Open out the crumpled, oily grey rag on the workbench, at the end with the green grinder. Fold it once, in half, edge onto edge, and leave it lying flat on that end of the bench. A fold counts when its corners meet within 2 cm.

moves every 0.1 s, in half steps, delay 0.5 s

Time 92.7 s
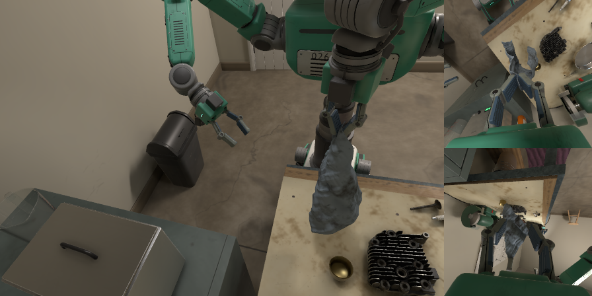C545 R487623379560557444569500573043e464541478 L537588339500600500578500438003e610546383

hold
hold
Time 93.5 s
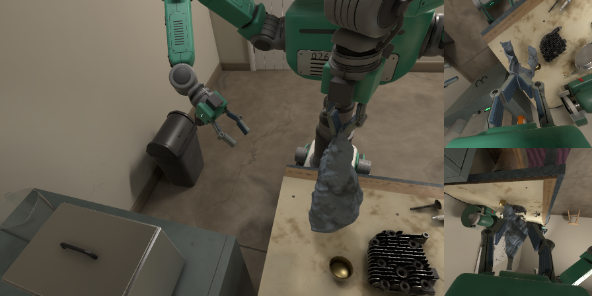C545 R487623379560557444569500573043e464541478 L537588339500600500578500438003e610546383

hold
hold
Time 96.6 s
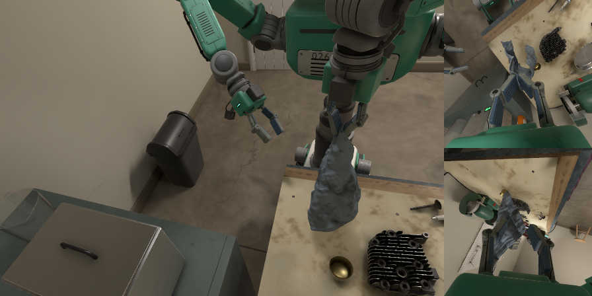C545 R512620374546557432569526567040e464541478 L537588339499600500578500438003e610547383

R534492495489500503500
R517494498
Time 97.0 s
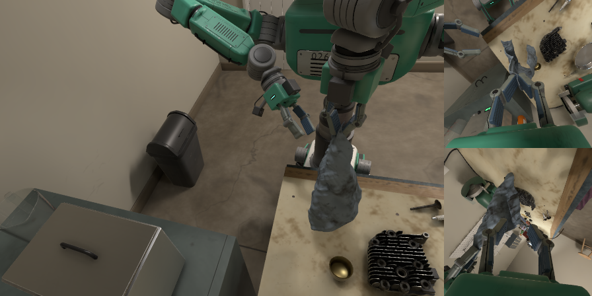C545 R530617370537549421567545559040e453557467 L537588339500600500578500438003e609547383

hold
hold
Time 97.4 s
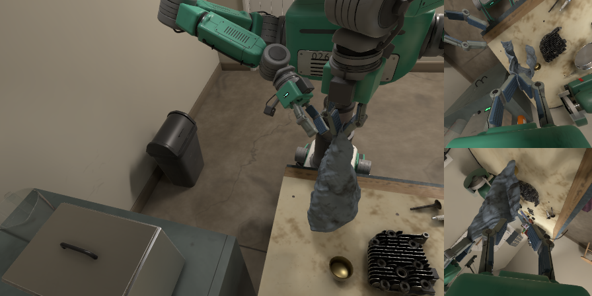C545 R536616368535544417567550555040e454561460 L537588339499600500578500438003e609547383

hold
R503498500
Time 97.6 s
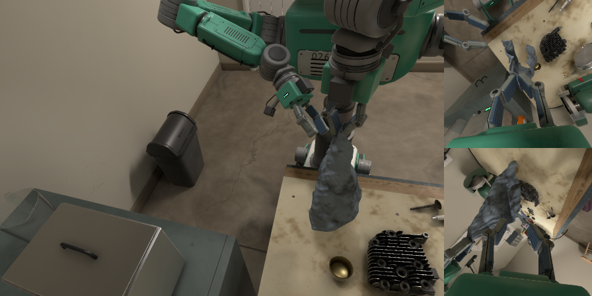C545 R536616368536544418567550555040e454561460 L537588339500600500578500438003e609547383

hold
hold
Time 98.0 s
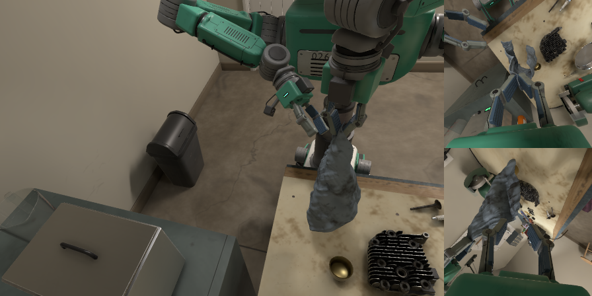C545 R536616369535544417566551555040e454561460 L537588339500600500578500438003e609547383

hold
hold
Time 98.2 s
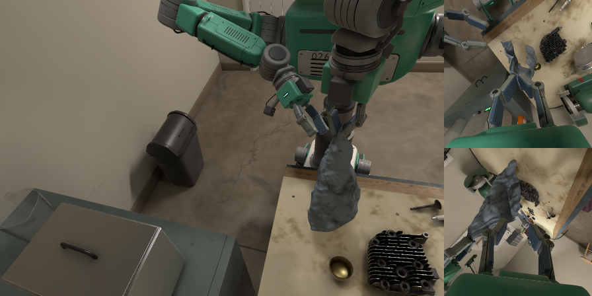C545 R536616368535544417566551555040e454561460 L537588339500600500578500438003e609547383

hold
hold
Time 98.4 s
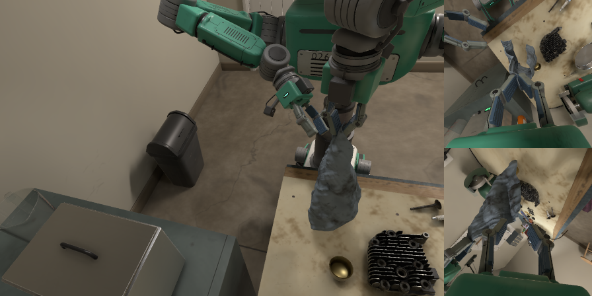C545 R536616368535544417566551555040e454561460 L537588339500600500578500438003e609547383

hold
hold
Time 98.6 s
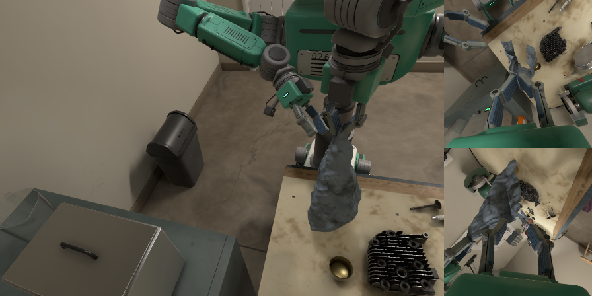C545 R536616368535544417566551555040e454561460 L537588339500600500578500438003e609547383

hold
R506500497
R507502490500500500497
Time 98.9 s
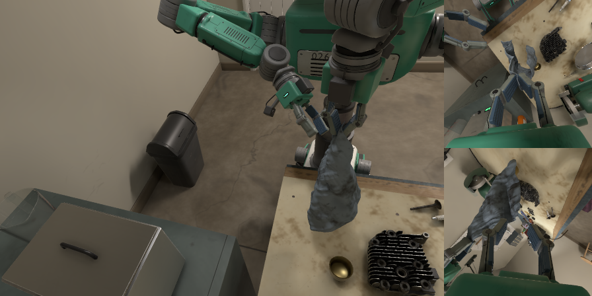C545 R536616368535544417566551555040e454561460 L537588339500600500578500438003e609547383

R510508482
R513512473500500500496
R516516468
R518516466
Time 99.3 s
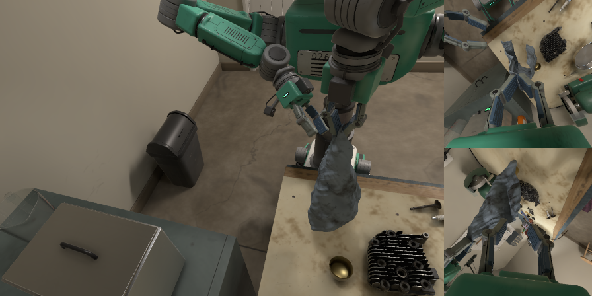C545 R536616368535544417566551555040e454561460 L537588339500600500578500438003e609547383

R516516468
R515514472
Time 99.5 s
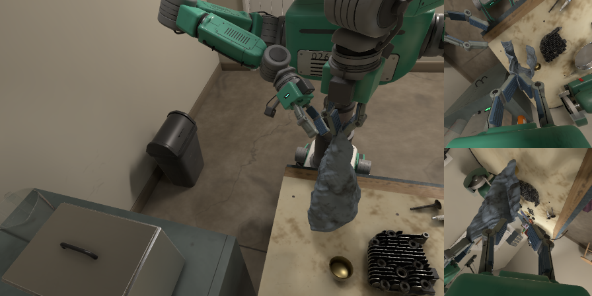C545 R536617368535544417566551555040e454561459 L537588339500600500578500438003e609547383

R510510479
R509506486
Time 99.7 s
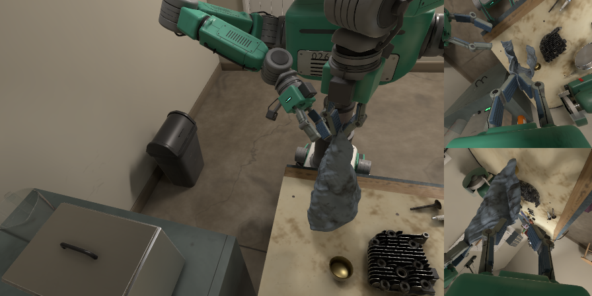C545 R537618365535544417566551555040e455562456 L537588339500600500578500438003e609547383

Re500510492
hold
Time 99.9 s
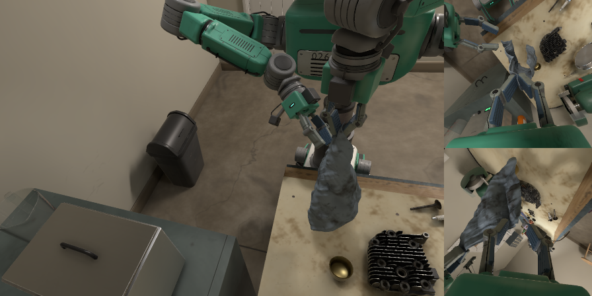C545 R539620361535544417566550555036e457564453 L537588339500600500578500438003e609547383

hold
R503498503500500500464
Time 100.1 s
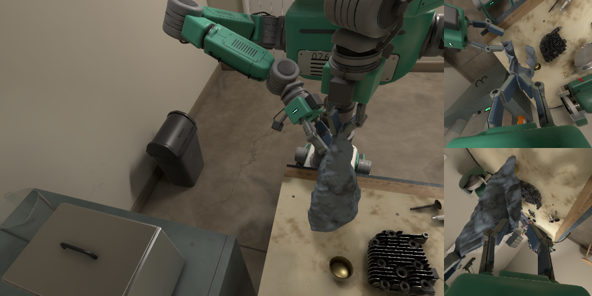C545 R540622358535544417566550555036e458565449 L537588339500600500578500438003e609547383

hold
hold
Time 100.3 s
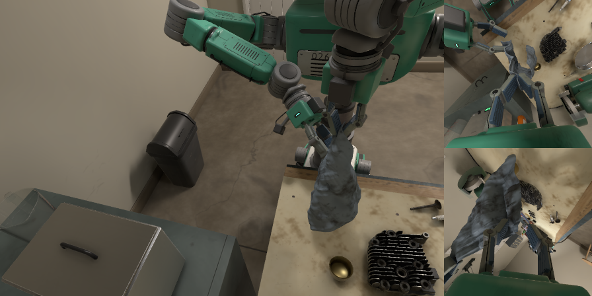C545 R540623356535544417566550555036e459566448 L537588339500600500578500438003e609547383

R503496500
hold
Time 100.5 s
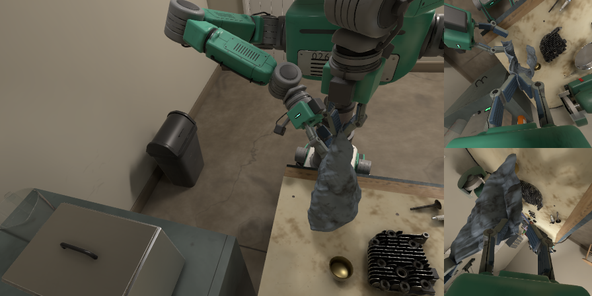C545 R541623356535544417566551555036e459567448 L537588339500600500578500438003e609547383

hold
hold
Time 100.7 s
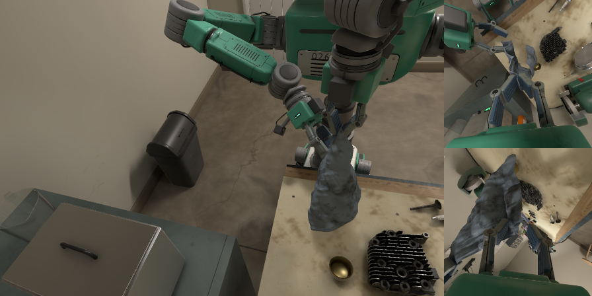C545 R541623356536544417566550555036e459567448 L537588339500600500578500438003e609547383

hold
hold
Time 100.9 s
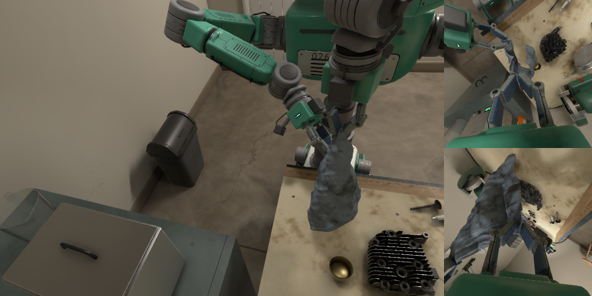C545 R541623356536544417566550555003e459567447 L537588339500600500578500438003e609547383

hold
R501496504501498501500 L507498504501498499500
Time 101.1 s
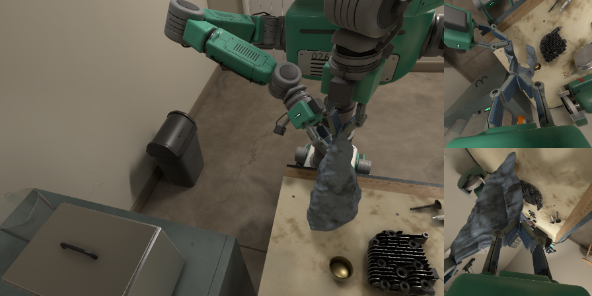C545 R541623356536544417566550555003e459567447 L537588339500600500578500438003e609547383

R498494507503498503500 L510498507501492499500
R497492511506496506500 L514500512503484497500
R497488517508494509500 L517500515503478497500
R495484521512494513500 L521502522506470497500
R494482525515492516500 L526504525507464496500
R492480530518490519500 L530506529510458496500e523488498
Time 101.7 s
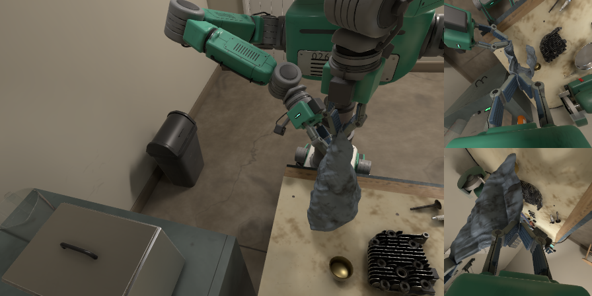C545 R541623356536544418566550556003e459566448 L537588339500600500579500438003e609547383

R491480534521490519500 L535506531511454497500e528486498
R489478532522492518500 L536506532511450497500e531482504
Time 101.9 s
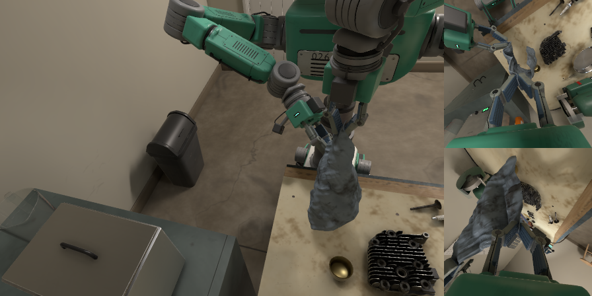C545 R540623357536546419565550557003e460564449 L538588340501600501582500442003e610546384

R489476532521492519500e725386557 L536506532510450499500
R488474531521492519500e741420547 L533504532511452500500
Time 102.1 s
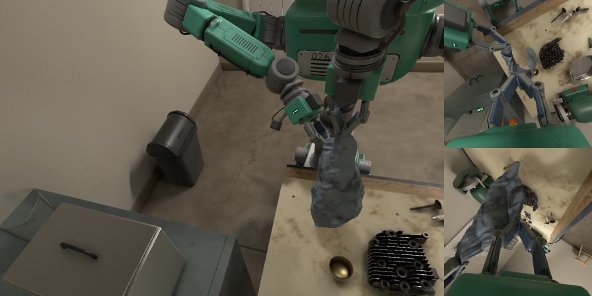C545 R539622358536549421562550560003e463557452 L539588341501600502585500448003e612544384

R488476531522494518500 L535506531511452500500
R488478531524494516500e625486522 L532510531511450500500
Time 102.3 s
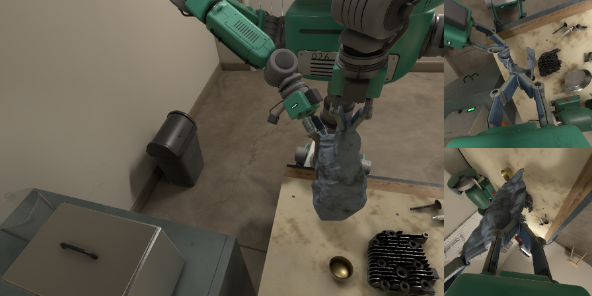C545 R538620362536557426556550566003e470546457 L542590344503600506593500464003e614542385

R488484534525494518500e539496515 L530514532513450502500
R486486532526494516500e487496510 L527514535511452503500
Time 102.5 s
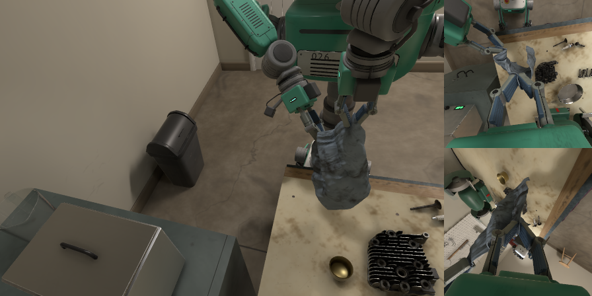C545 R537618365535565432551548572003e485533463 L545591347502599511598500481003e618540386

R486486532526496516500e474498505 L526516536510452504500
R486486532526498516500e482498501 L525518537510452504500
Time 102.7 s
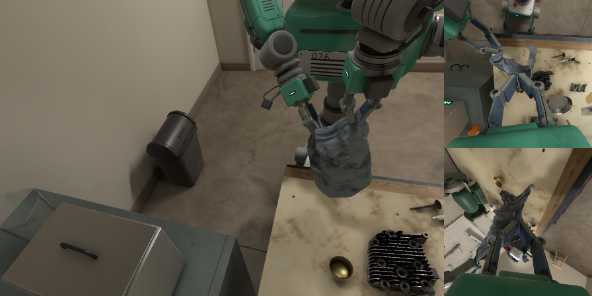C545 R535616368532571438546546576003e509524468 L549591351500599514600500498003e622537387

R489488532524498516500e494500497 L527520537510450504500
R491490531525498515500e503502492 L529522536508450506500
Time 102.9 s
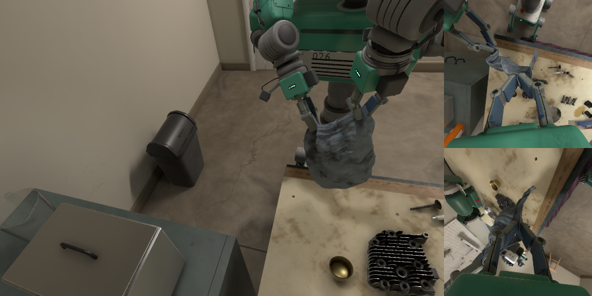C545 R534614371529578444542542581003e524522471 L553593354497598518599500515003e626535389

R492490530526498516500e510504488 L529522536508452509500
R491488528528500515500e516506485 L527522537508452509500
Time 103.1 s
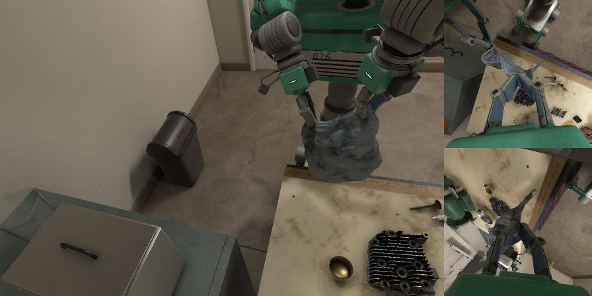C545 R533612374525584452537537585003e524522473 L556595357493597521595500532003e631532391

R491488528528500515500e519506485 L527522537507452507500
R491490528527500513500e509506483 L526522536505454509500
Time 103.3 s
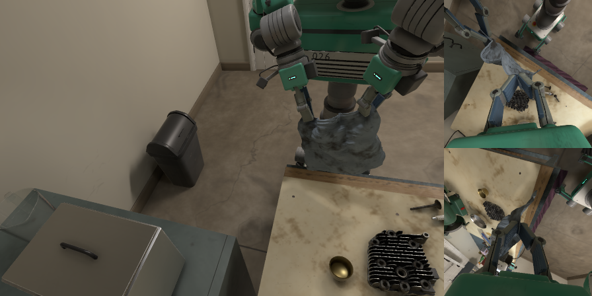C545 R532611378521590461535531589003e522521474 L558597360487596523588500548003e636529393

R492492527522502512500e498506483 L523518533504460507500
R494494522518502510500e492504483 L519514526503466506500e528492526
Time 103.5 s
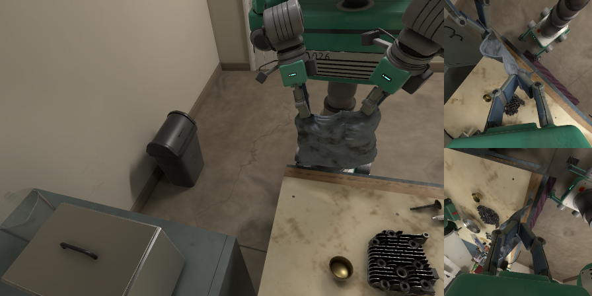C545 R530610381516594469533525591003e522521474 L561599364481595523578500563003e640527397

R492494518515502507500e492504486 L514512520503472506500e535500502
R495494513511500506500e490504487 L510508516501482504500e536506488
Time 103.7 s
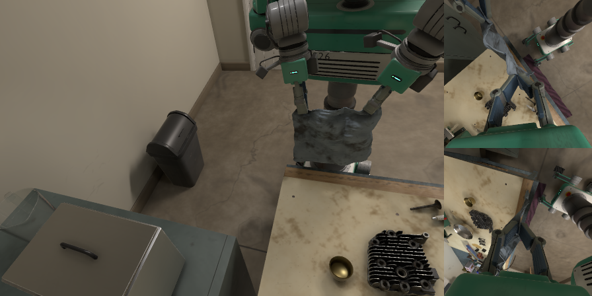C545 R530609383511597478532517593003e524521473 L564602367474594522566500575003e645525400

R497496508508500503500e489504488 L507504510501490501500e527506485
Re492502491 L504498507500494500500e513504490
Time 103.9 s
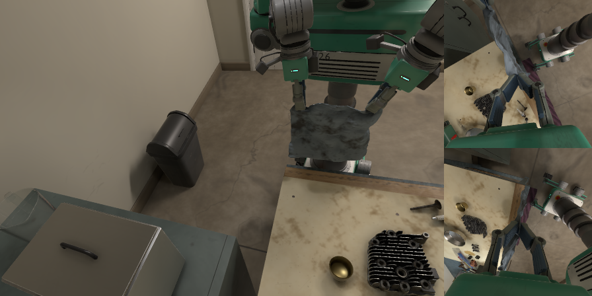C545 R529608386506599487531510595003e525522472 L567605371468593519552500585003e649523405

L501498504500498500500e503502494
Le497500497
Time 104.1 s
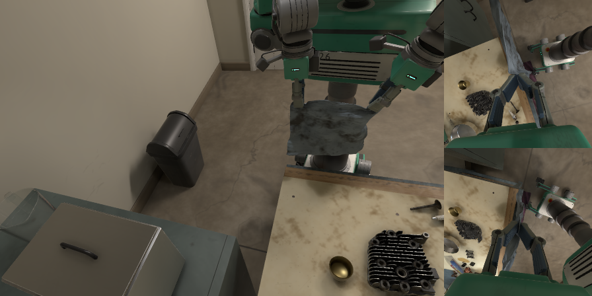C545 R528608388503600493532506595003e524522471 L569606373465592517544500590003e652522409

hold
L499496501
